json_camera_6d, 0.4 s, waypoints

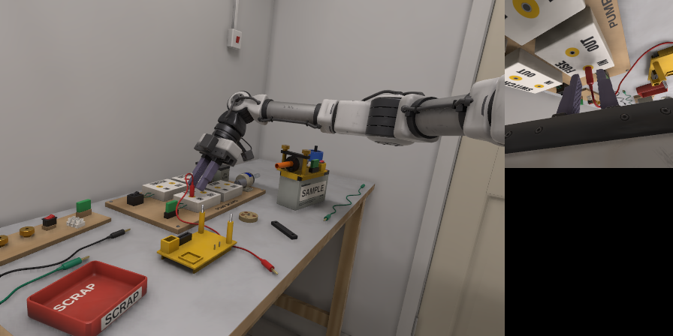R -131 37 792, -48 85 -22, 71 23 -67, 23. Base. Camera 1079, 10 -97 -23
{"arm": {"position": [-0.131, 0.037, 0.792], "rotation": [0.517, 0.478, 0.710, 0.708, 0.227, -0.668], "gripper": 0.023}, "base": [0.000, 0.000, 0.000]}

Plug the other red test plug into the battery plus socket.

{"arm": {"position": [-0.113, -0.011, 0.797], "rotation": [0.440, 0.379, 0.814, 0.816, 0.211, -0.539], "gripper": 0.035}, "base": [0.000, 0.000, 0.000]}
